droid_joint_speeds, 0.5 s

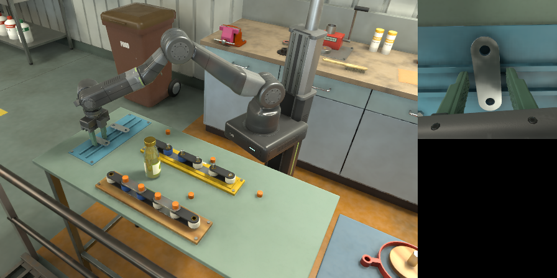R joints 23 66 43 0 70 45, 678 -334 884, 0 0 -100, -93 -38 0, 45. Torso joints 478. Base. Camera 1015 736 1689, -52 -60 -61, -77 64 3

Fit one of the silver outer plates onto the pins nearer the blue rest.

[0.00, 0.00, -0.01, 0.00, 0.02, 0.00, 1.00, 0.000, 0.000, 0.000, 0.000]
